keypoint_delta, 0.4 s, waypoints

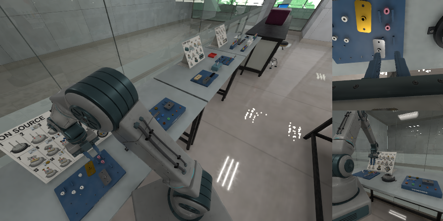R -342 562 257, 19 97 -15, 63 0 78, 26. Base. Camera 697, 0 71 70, 100 0 0

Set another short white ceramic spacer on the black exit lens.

R408556419523490479523490479 B500500500
